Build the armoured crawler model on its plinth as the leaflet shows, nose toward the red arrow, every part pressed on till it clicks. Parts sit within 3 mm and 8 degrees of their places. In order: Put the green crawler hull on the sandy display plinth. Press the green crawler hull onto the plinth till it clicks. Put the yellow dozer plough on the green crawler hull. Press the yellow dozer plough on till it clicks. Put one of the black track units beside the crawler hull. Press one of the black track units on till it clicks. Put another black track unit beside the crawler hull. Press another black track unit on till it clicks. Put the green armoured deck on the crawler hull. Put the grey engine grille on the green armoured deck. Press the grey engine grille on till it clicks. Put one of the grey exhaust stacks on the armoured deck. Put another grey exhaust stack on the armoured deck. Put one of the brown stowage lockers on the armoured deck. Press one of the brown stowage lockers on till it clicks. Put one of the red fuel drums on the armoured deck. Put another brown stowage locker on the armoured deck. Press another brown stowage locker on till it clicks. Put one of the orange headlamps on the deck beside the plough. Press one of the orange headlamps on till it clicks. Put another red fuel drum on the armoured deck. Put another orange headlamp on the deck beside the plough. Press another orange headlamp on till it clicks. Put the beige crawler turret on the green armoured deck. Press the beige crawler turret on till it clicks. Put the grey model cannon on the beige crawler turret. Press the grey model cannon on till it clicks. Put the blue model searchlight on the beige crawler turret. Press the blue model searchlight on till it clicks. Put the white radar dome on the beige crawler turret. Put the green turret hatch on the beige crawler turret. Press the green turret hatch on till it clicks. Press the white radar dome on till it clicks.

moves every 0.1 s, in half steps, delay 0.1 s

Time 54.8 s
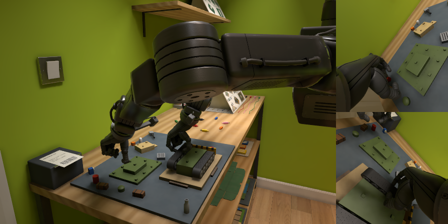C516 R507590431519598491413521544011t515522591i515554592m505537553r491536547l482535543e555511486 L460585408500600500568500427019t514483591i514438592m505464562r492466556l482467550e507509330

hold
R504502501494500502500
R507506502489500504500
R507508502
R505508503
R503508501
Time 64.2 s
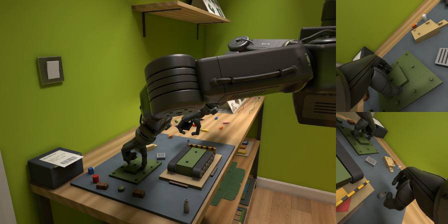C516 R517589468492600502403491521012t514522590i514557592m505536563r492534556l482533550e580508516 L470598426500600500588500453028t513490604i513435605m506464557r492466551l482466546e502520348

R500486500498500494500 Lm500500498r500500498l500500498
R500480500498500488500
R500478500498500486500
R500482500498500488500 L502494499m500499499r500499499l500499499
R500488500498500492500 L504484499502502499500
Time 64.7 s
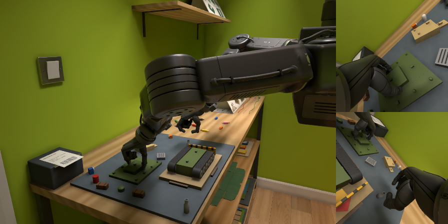C516 R517586468497600501402497521012t514522590i514557592m505536563r492534556l482533550e579504516 L470598426500600500588500453028t513490605i513435605m506464554r492467549l482466544e502520348

R502494499 L510466499502516499500
L521442500500534500500e502456474
L534430500500560500500m500499499r499499499e505444463
Re497498499 L546426500500584500500e509434462
L556438499500600500500e510442465
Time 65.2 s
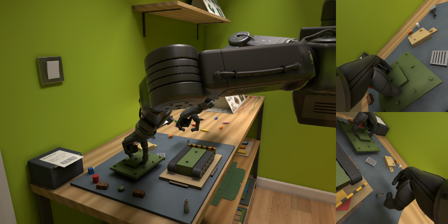C516 R517585468500600500402500521012t514522590i514557592m505536563r492534556l482533550e579503516 L472591426500600500580500440029t513490605i513435605m505462553r492465548l482465543e502514344

L561458500500608500500e509460474
L561476502502612499500e507482481
L559488502502612499500
L560492504504614499500
L562494504504614499500
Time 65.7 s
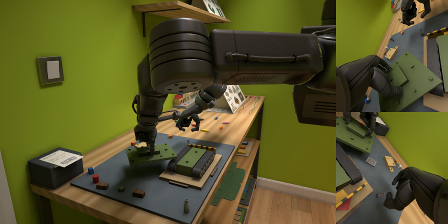C516 R517585468500600500402500521012t514522590i514557592m505536563r492534556l482533550e579502516 L483583426500600498520498402029t513490605i513435605m505462553r491465547l482465543e504507338

L564496503504616499500
L564496503504614499500e490538537
L564496503501614497500e488530554
L564496503501614497500e485520567
L565498501499614498500e486514576
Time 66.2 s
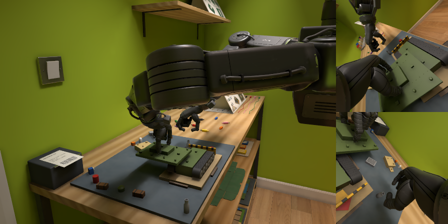C516 R517585468500600500402500521012t514522590i514557592m505536563r492534556l482533550e579502516 L495583426499600500445499417029t513490605i513435605m505462553r491465547l482465543e503516342

L565498501499614498500e486504584
L565498501499614498500e490490587
L563498501499614498500e491464599
L561496502500614500500e498444607
L561498500500610500500e505432616
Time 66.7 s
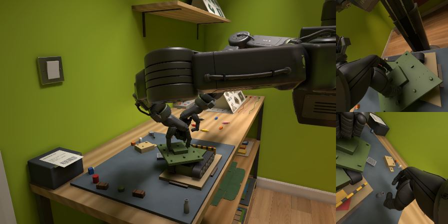C516 R517585468500600500402500521012t514522590i514557592m505536563r492534556l482533550e579502516 L507583426500600500402500481029t513490605i513435605m505462553r491465547l482465543e500515357

L552498500498596501500e511438603
L541504498497574499500e514454584
L527504498498548501500e512472557
Lt500483498r500499499e508482531
L506500498500510500500
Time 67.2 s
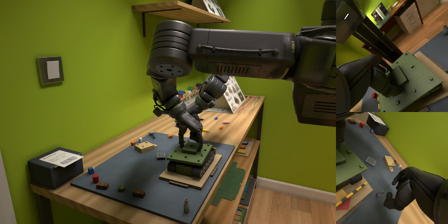C516 R517585468500600500402500521012t514522590i514557592m505536563r492534556l482533550e579502516 L517583427500600500409500541029t513490605i513435605m505462553r491465547l482465543e502504375

hold
hold
hold
L503500497
hold
L503502497
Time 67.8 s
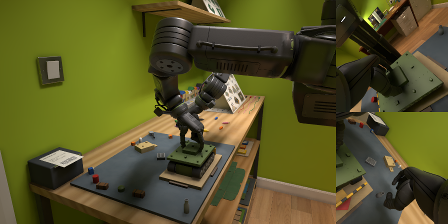C516 R517585468500600500402500521012t514522590i514557592m505536563r492534556l482533550e579502516 L517584427500600500411500545029t512490605i513435605m505462553r491464547l482465543e502503377

L503504497
L504508499
L502510499
L502508499
hold
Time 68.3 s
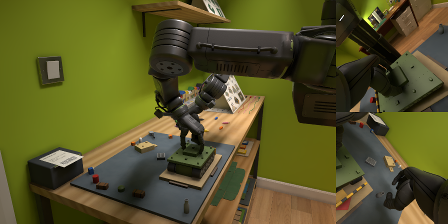C516 R517585468500600500402500521012t514522590i514557592m505536563r492534556l482533550e579502516 L518585426500600500411500545029t512490605i512435605m505462553r491464547l482465543e502504377

hold
hold
L502508499t501480497i502519496
L502518499t502471493i503528492
L502524499t503469492i504530491
L501526497t502468492
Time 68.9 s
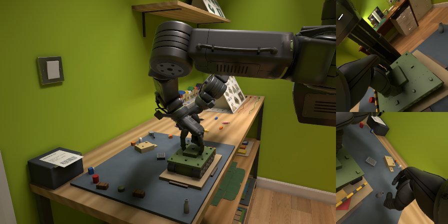C516 R517585468500600500402500521012t514522590i514557592m505536563r492534556l482533550e579502516 L518586426500600500411500545029t512490605i512435605m505462553r491464547l482465543e502505377

Lt503468492
hold
L499516498
L499508496
L499506496
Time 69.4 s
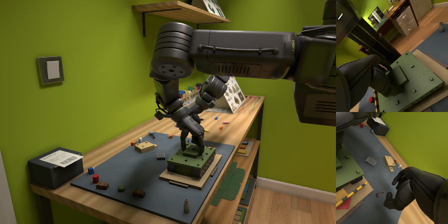C516 R517585468500600500402500521012t514522590i514557592m505536563r492534556l482533550e579502515 L518587427500600500411500545028t513489605i513435605m505462553r491464547l482465543e502506377

hold
L501506497
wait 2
R502504499502500506500 Lt502476495i502523494
R502512499503500510500 L501502497500500500500t500492499i500508499
R504520499504500513500 Lt500501500i500499500
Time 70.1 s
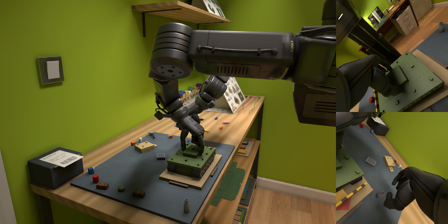C516 R517585468499600500402499521012t514522590i514557592m505536563r492534556l482533550e579502516 L518586427500600500411500545028t513489604i514435605m505462553r491464547l482465543e502505377

R503522497502500514500 Lt500501500i500499500
R503516497 L501502497t500502500i500498500
Lt500502500i500498500
Lt500505500i500495500m500501501r500501501l500500501
R502500499501500502500 L501500497i500493500m500501505l501502502
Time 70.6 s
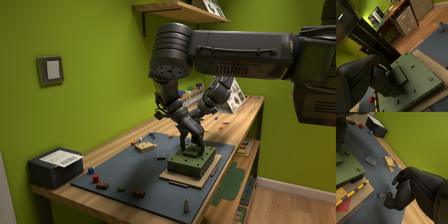C516 R517588468492600501403492521012t514522590i514557592m505536563r492534556l482533550e580508517 L518587427500600500411500545032t512492604i513432605m505462553r491464547l482465543e502505377

L501492497t500503500i500492500m500502506r500500504l500501504e502490499
R502500499 L501482497t501500500i500493500m500501506r500501503l500501503e502484499
L500466500500494500500t500499500i499498500m500500505r500501506e501478491
L495458506500482500500i500502500l500500501e500478487
L481466514500458500500i500503500m500500502r500500504l501500501e498488480
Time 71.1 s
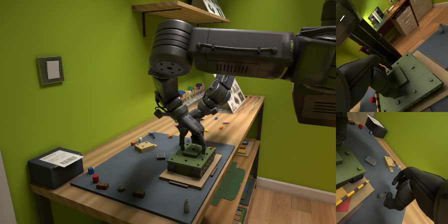C516 R517589468491600502403491521012t514522590i514557592m505536563r492534556l482533550e580508517 L517584426500600500410500545039t513495604i513424605m505464560r492466551l482467547e502503376

L470478524500432500500r500500502l501500501e495498472
L458490532500408500500m500500501l500500501e492512463
L453496538500394500500l500500501e491526450
L447498540500386500500l500500501e490538442
L445500540500382500500l500500501e492544435
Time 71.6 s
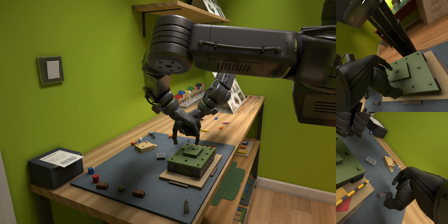C516 R517589468491600502403491521012t514522590i514557592m505536563r492534556l482533550e580508517 L511580432500600500400500500037t512495604i513426605m505463562r492466555l482467548e501503370

L445502540502382499500l500500501
L446508542503382501500
L446522542503382501500
L448542541501382502500l501500501
L450560541503384501500
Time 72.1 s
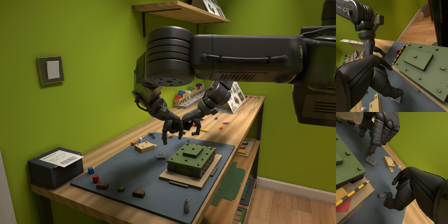C516 R517589468491600502403491521012t514522590i514557592m505536563r492534556l482533550e580508517 L500581440500600499432499427037t512495604i513426605m505463562r492466555l482467549e500508360

L452570540503390501500e501488544
L462562533503410501500e502488554
L474546525503436501500
L488526514503464501500
L495512506
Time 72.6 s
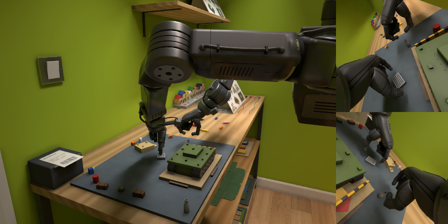C516 R517589468491600502403491521012t514522590i514557592m505536563r492534556l482533550e580508517 L491594447501600499495499400037t512495604i513426605m505463562r492466555l482467550e501505366

hold
L502500499501498502500
hold
hold
hold
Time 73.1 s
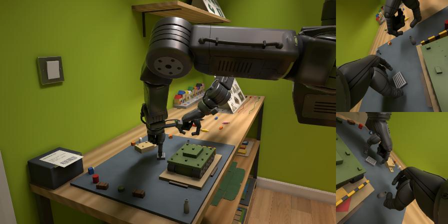C516 R517589468491600502403491521012t514522590i514557592m505536563r492534556l482533550e580508517 L490595448500600500503500400037t512495604i513426605m505463562r492466555l482467550e501503369

hold
L504508499t500499500i500502500
L504520499t500491500i500510500m500500499r500500499l500500499
L504526499t500498500i500503500m499500500r500500501l500501500e497534497
L504524499t500493500i500508500r500500499e496538495
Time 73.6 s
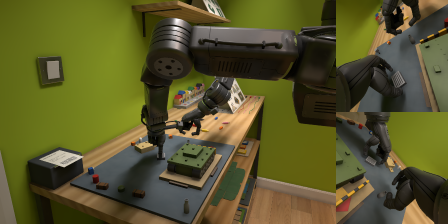C516 R517589468491600502403491521012t514522590i514557592m505536563r492534556l482533550e580508517 L490597448500600500503500400030t512491605i513432605m505463562r492466555l482467550e501504370

L501516497t500502500i500497500r500500501l500500501e497530490
Le499516496
hold
L504500499m501500500
Lr500500499
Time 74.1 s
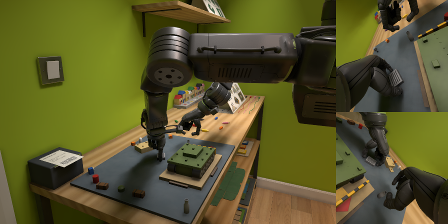C516 R517589468491600502403491521012t514522590i514557592m505536563r492534556l482533550e580508517 L490600448500600500503500400032t512491605i513430605m505463562r492466556l482467550e501508369

hold
Lt500495500i500505500
hold
Li500505500
Lt500496500i500505500
Lt500496500i500505500
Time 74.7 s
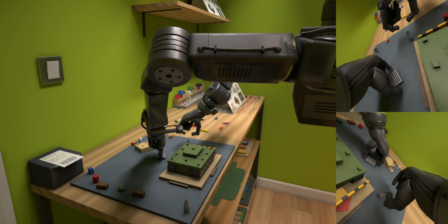C516 R517589468491600502403491521012t514522590i514557592m505536563r492534556l482533550e580508517 L490600448500600500503500400026t512487605i513435605m505463562r492466555l482467550e501508369

Lt500496500i500505500
Lt500498500i500502500
Lt501493499i501507499m500500499r500500499l500500499
Lt501487497i501513497m500500497r500500497l500500498
Lt501485497i502515497l501500498
L507492496500496500500t501484497i502516496m500500497l501500498
L510480486501486502500m500500497r500500498l501500498e508446525
L520470477499480498500r500500498e511428522
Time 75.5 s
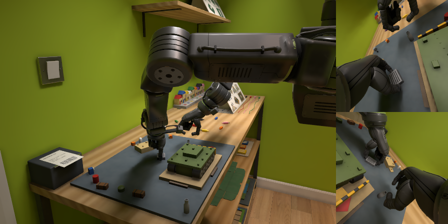C516 R517589468491600502403491521012t514522590i514557592m505536563r492534556l482533550e580508517 L490600448500600500503500400020t513484604i513438605m506463559r492466553l482467548e501508369

L523466472499478498500m500500497r500500498l500500498e507444496
L523468474499478498500e498484461
L519468475502478499500m500500498r500500498l500500498e493512437
L518468476503478501500m500500498r500500498e494520433
L515468474503478501500e496524434
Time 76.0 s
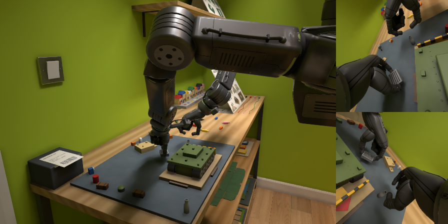C516 R517589468491600502403491521012t514522590i514557592m505536563r492534556l482533550e580508517 L493594443500600499517499402020t513484604i513439605m506463555r492467550l482467546e501500366

L516468476500478500500m500499498r500499499l500499498e499522435
L521460468500472500500
L534438447498454501500
L544424427500434500500r500499499l500499499
L552430412500422500500
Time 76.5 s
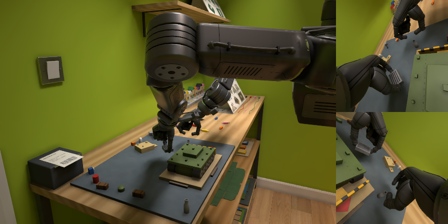C516 R517589468491600502403491521012t514522590i514557592m505536563r492534556l482533550e580508517 L497586437500600500536500407021t513484604i513439605m506462553r492466548l482466543e501504351

L555456409500418500500e514514437
L556492411500418500500e508524464
L551520421500426500500r499499499e502526493
L541536437498442501500e497528503
L528536456498460501500e496524514
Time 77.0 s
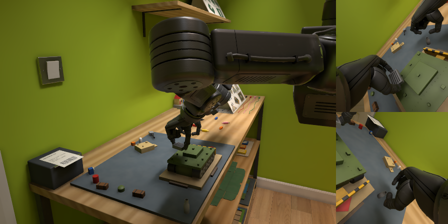C516 R517589468491600502403491521012t514522590i514557592m505536563r492534556l482533550e580508517 L507579420500600501579500439021t513484604i513439605m506462553r492465547l482465543e504507338

L518524476498478501500
R502498499
hold
hold
hold
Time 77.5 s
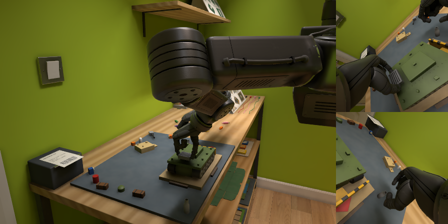C516 R517589468491600502403491521012t514522590i514557592m505536563r492534556l482533550e580508517 L510584415500600500589500454021t513484604i513439605m506462553r491464547l482465543e503510339

L504502499500498500500
L503504497
L504506499
L504508499
L502510499
L502510499
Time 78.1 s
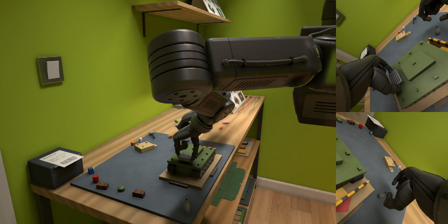C516 R517589468491600502403491521012t514522590i514557592m505536563r492534556l482533550e580508517 L511585414500600500589500455021t513484604i513439605m506462553r491464547l482465543e503511340

L502508499
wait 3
Lt501492499i501508499
L502502499t500501500i500501500
Li500499500
Lt500501500i500498500
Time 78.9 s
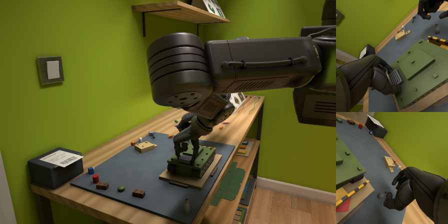C516 R517589468491600502403491521012t514522590i514557592m505536563r492534556l482533550e580508517 L511586414500600500589500455022t513485605i513438605m506462553r491464547l482465543e503512340

Lt500502500i500498500
L502498499t500503500i500497500
L502490499t500506500i500494500m500501503r500500502l500501503
L500480500i499494500m500500505r500501503
L493472504t500502500i499497500m500500505r500502506l501501505
L485470511m500500505r500501503
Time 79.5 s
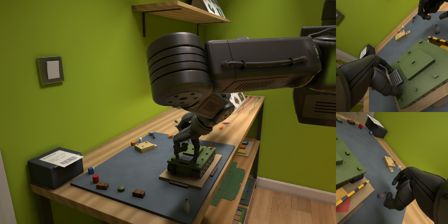C516 R517589468491600502403491521012t514522590i514557592m505536563r492534556l482533550e580508517 L511585414500600500589500455031t512490605i513432605m506463555r491465549l481466545e503512340

L472480517m500501504l500500501
L463494522m500501504r500500502l500500501
L470510518l500500501e496498514
L485520511e496506514
L497526503500500500500r500500502l500500501e496508514
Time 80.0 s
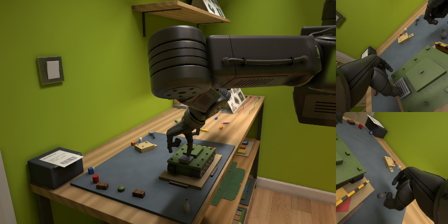C516 R517589468491600502403491521012t514522590i514557592m505536563r492534556l482533550e580508517 L505583417500600500589500455031t512491605i512431605m506464562r491466553l482467548e503510340

L502526499l500500501e497510511
Lt501498500e499512509
L501524497
Lt502499501
Lt503499501
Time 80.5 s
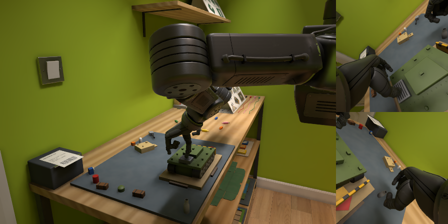C516 R518589468491600502403491521012t514522590i514557592m505536563r492534556l482533550e580508517 L505584418501600500589499455031t511491604i512431605m506464562r491466555l481467549e503509342

hold
hold
L501506496t504498502
L500492494t505497502
L502484480502508506500
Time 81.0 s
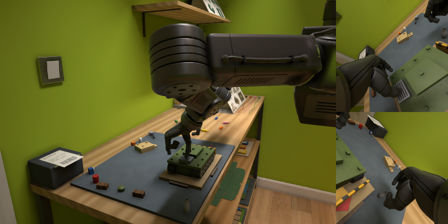C516 R517589468491600502403491521012t514522590i514557592m505536563r492534556l482533550e580508517 L505584418502600499589498455031t511491604i512431605m506464562r491466555l481467549e503509342

L505478461502518506500
L509478422504538507500t500499500
L515484386504554507500t498501499e595524313
L517494359506568506500e650544281
L517506346506576506500
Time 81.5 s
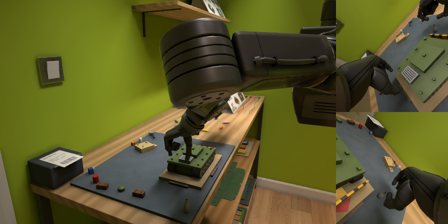C516 R517589468491600502403491521012t514522590i514557592m505536563r492534556l482533550e580508517 L505581405499600501577501437029t514489605i512431605m506464562r491466555l481467549e509509325

L514520351508576506500t499501500
L513534362510570505500e667516383
L509538388510558505500e619500431
L502534413508542504500
L499524444504528505500
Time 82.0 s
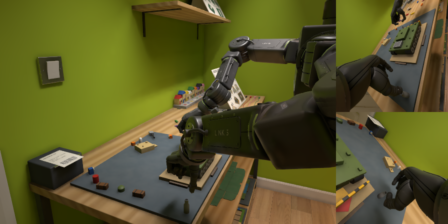C516 R517589468491600502403491521012t514522590i514557592m505536563r492534556l482533550e580508517 L508586378498600507539507408030t513490605i512431605m506464562r491466555l481467549e544515292

hold
hold
L503500497
hold
hold
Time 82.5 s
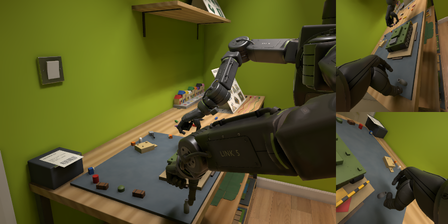C516 R517589468491600502403491521012t514522590i514557592m505536563r492534556l482533550e580508517 L508589372497600508530509405030t513490605i512431605m506464562r491466555l481467549e549514289

hold
L503512501t500496500i501504500l501501501
L505524503t500491500i501510500
L505532503t500494500i500507500
L504528501t500494499i500505499m500500499l500500499
L503518501t500499500i500502500m499500500l500499500
